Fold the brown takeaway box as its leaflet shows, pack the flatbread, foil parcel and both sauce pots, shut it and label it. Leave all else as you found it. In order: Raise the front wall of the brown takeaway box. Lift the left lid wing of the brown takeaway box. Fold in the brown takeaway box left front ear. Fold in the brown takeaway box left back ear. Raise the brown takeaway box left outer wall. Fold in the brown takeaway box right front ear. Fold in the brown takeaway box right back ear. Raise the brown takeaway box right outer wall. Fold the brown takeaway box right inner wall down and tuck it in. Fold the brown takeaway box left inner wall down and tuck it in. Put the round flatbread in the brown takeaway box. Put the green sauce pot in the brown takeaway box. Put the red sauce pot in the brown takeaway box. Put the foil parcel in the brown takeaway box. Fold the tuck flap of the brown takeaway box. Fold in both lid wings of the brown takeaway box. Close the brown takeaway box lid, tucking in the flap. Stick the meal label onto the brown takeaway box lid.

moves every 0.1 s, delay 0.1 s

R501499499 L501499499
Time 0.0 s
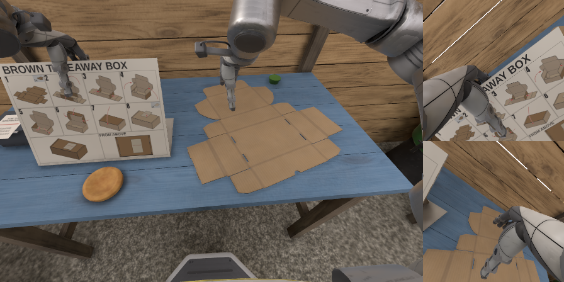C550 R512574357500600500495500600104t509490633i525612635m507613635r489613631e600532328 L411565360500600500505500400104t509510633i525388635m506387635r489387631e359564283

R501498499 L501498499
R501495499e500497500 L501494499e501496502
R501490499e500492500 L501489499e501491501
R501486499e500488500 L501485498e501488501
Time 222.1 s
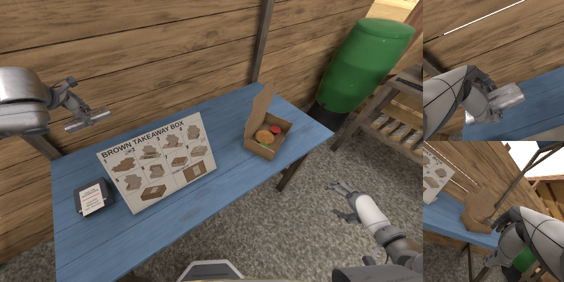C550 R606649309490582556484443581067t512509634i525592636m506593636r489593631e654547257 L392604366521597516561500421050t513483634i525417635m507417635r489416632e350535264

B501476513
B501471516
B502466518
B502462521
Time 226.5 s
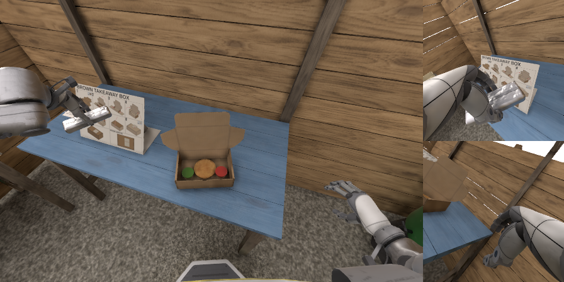C550 R606649309489582556484443581067t512509634i525592636m506593636r489593631e654547258 L391604366520597516561500421050t513483634i525417635m507417635r489416632e350535263

hold
hold
L507502497500501500500
L515506495500503500500
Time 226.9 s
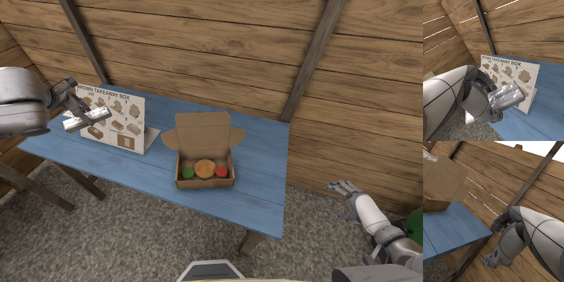C550 R606649309489582556484443581067t512509634i525592636m506593636r489593631e654547257 L392604366520597516561500421050t513483634i525417635m507417635r489416632e350535263

L526512493500506500500t503491500r499502499
L534517492500508500500t503491500
L541521491500509500500t503491500
L544521491500510500500t503491499r500501500
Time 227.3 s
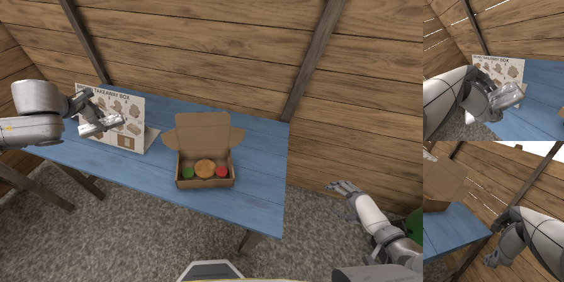C550 R606649309489582556484443581067t512509634i525592636m506593636r489593631e654547258 L404610363522597514553500415050t513483634i525417635m507417635r488417631e350540267

L546522490500510500500e508522523
L545522490500510500500e509522524
L545522489500510499500e511522525
L545522489500510499500
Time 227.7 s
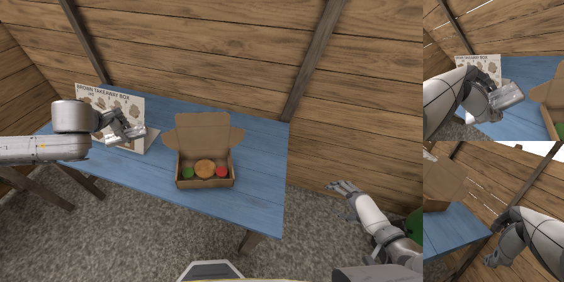C550 R606649309489582556484443581067t512509634i525592636m506593636r489593631e654547257 L425621359523597510540500408050t513483634i525417635m507416635r488416631e353549276

L545522490500510499500
L545522490500510500500
L545522490500510500500
L545522490500510499500e522527524
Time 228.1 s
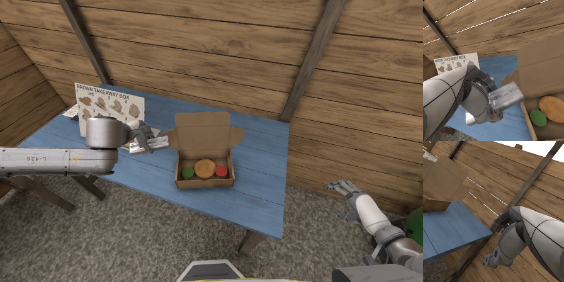C550 R606649309489582556484443581067t512509634i525592636m506593636r489593631e654546257 L445631355525597507526500403050t513483634i525417635m507416635r488416631e359561287

L545522490500510499500e524525524
L544522490500510500500e526526523
L544521490500509500500e527528521
L544521492500509499500e529526520
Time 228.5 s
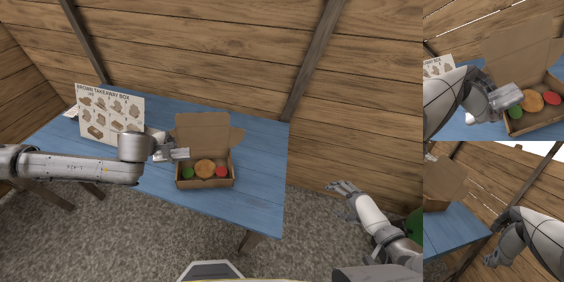C550 R606649309489582556484443581067t512509634i525592636m506593636r489593631e654547257 L462640352525597503513500401050t513483634i525417635m507416635r488416631e370573297

L543521497500508499500e531524520
L541521502500507500500e533523519
L537520506501505500500e533520517
L533517509501503499500e531516515
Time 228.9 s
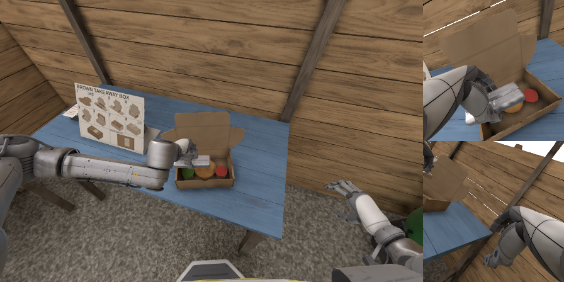C550 R606649309489582556484443581067t512509634i525592636m506593636r489593631e653547257 L484651351525597499500499400050t513483634i525417635m507416635r488416631e383584306

L524512508500502499500
L515507505500502500500
L506503502
hold
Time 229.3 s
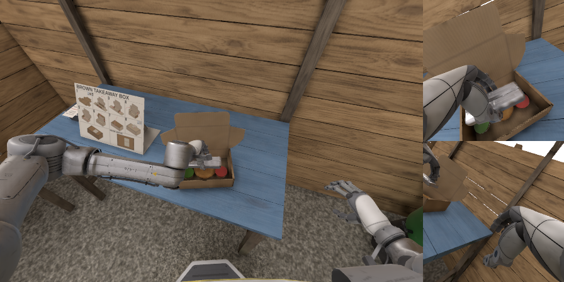C550 R605649308489582556484443581067t512509634i525592636m506593636r489593631e653547257 L493656354525597499496500400050t513483634i525417635m507416635r488416631e393589310

hold
hold
hold
hold
L499511502500499500500
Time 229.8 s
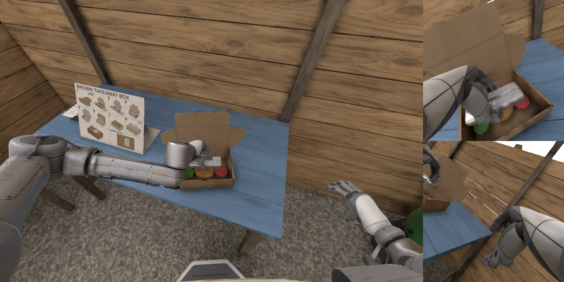C550 R605649309489582556484443581067t512509634i525592636m506593636r489593631e653547257 L493657354526597499496500400050t513483634i525417635m507416635r488416631e394590310

L499524505500498500500
L498530505500498500500e509517495
L498529505501498500500e508516495
L498526502e508516494
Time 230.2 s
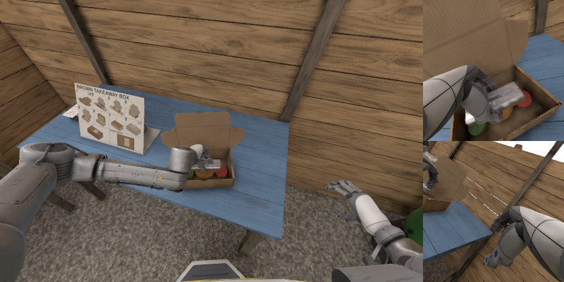C550 R605649309489582556484443581067t512509634i525592636m506593636r489593631e653547257 L493667357525597499498499400050t513483634i525417635m507416635r488416631e396595309

L499522500e506514494
L499517499e505510496
L499513499
L499508499
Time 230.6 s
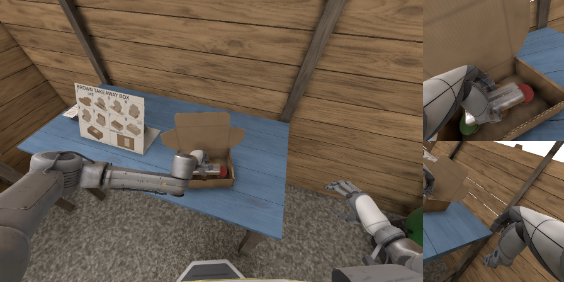C550 R605649309489582556484443581067t512509634i525592636m506593636r489593631e653547257 L493676357525597500499500400050t513483634i525417635m507416635r488416631e399601306

L499504499
hold
L499500499
hold
hold
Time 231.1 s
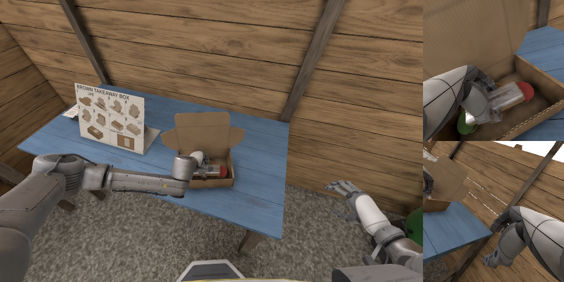C550 R605649309489582556484443581067t512509634i525592636m506593636r489593631e653547257 L493679357525597500499500400052t513484634i525416635m507416636r488416631e399603306

Lt501496500i499502500m500501500r500501500
Lt500499500i500501500m500500501r500501500
Lt500501500i500499500m500499500r500499500
hold
Lt500501500i500499500m500499499r500498500
Lt500501500i500498500m500498500r500498500
Lt499505500i500495500m500495500r500495500
Lt499507500i500493500m500493500r500493500
Lt499505500
hold
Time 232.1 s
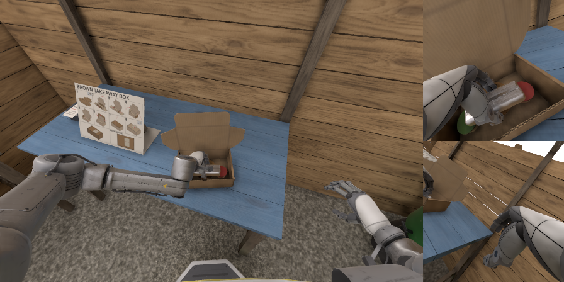C550 R605649309489582556484443581067t512509634i525592636m506593636r489593631e653547257 L493679357525597500499500400062t512489634i525411636m507411635r488411631e399603306

hold
Lr501499500
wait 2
R484495513496502501500t501503500i500497500m500496500r500497500 L499484499t501497500i500503500m500503500r500504500
R469492528492504502500t501507500i500494500m500493500r500493500 L499468499t501494500i500507500m500507500r500508500e494482509
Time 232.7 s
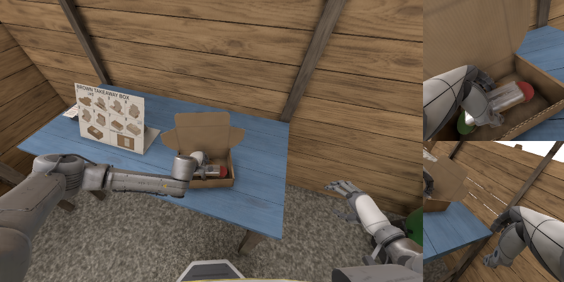C550 R605649309489583555485444581067t512509634i525592636m506593636r489593631e653547257 L493678357525597500499500400067t512491634i525408635m507408635r489407631e399603306

R463490534490504502500t502510500i500491500m500490500r500490500 L499462499t502491500i500510500m500510500r500510500e494478511
R463490534490504502500t502511500i500490500m500489500r500489500 L498461499501499501500t502489500i500511500m500511500r500511500e495478511
R463490533490504503500t502510500i500489500m500489500r500489500 L498458499504499503500t502490500i500511500m500511500r500510500e496478511
R463490532491504503500t501509500i500494500m500494500r500495500 L497455499506499504500t501491500i500505500m500505500r500505500e498478511
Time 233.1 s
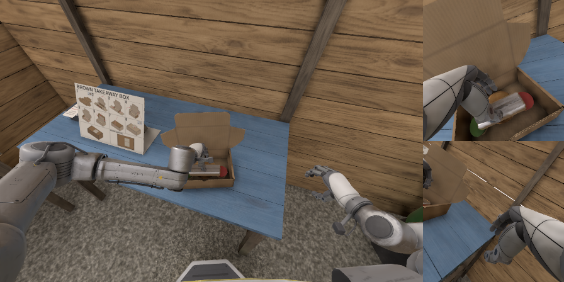C550 R591646322490589544491455589048t513518634i525583636m506582636r489583631e652547263 L493664357525597501500501400048t513482634i525418636m507418635r489418631e396595309

R464490532491504502500t500503500i500495500m500496500r500495500 L497453499508498505500t500497500i500504500m500504500r500504500e500478511
R464490533491504502500t500503500 L496451499509497507500t500501500i500501500m500501500e502478512
R464490534491504502500t500502499i499496499m500497499 L495451499509498507500t500497499i500504499m500502499r500501500e504476513
R464490533491504502500t500501500i500499500m500499500 L494452501509498507500t500499500i500501500m500501500e505476513
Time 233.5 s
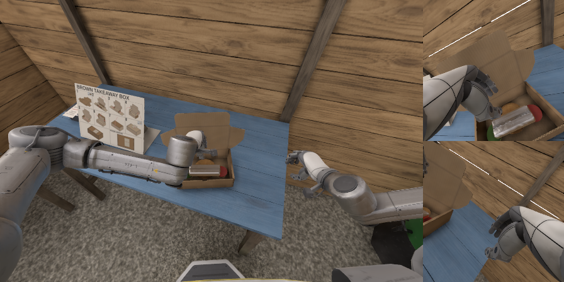C550 R574643338488595530499470595033t515526634i525575636m506575636r489575631e648551276 L491641358516598515503514401035t514476634i525425636m507425635r489425631e396585314

R464490533491505502500 L494454506509497507500t500497500i500501500e505477512
R465489534491505502500 L494456511508498506500t500494499i500503500m500502500e506475511
R468487535491504502500 L493459519508498506500t500499500i500499500m500499500e504473510
R471485535491504502500 L491461525507498505500t500501500m500499500e502473508
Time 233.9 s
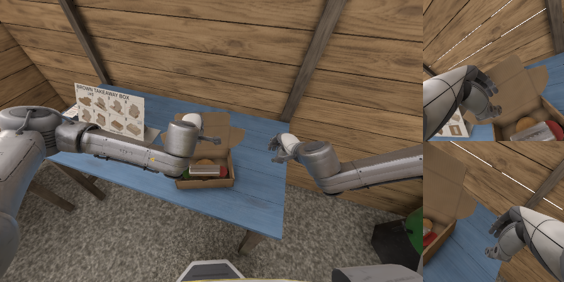C550 R559639353486598516506485599032t515527634i525574636m506574636r489575631e639551294 L488622362506596527504527404028t515471634i525428635m507426635r489424631e397575318

R475483534491504502500 L492465525506498504500e500476506
R479483531492504502500 L492469522506499504500e502479505
R486486523495503501500 L494477516504499503500e500485503
R491490515497502500500 L496484510503499502500e501491502
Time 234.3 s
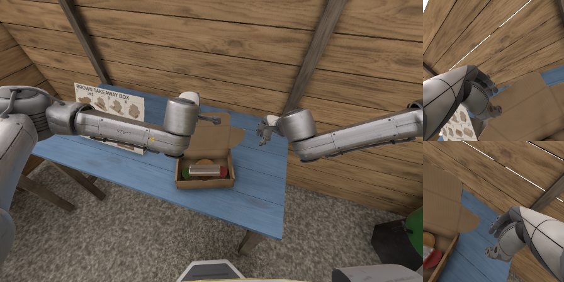C550 R549632367483598504512498599032t515527634i525574636m506574636r489575631e629544307 L485607373499593536504536407032t515473634i525425635m507425635r489424631e398564321

R496494507499501500500 L498492504e501496501
hold
hold
hold
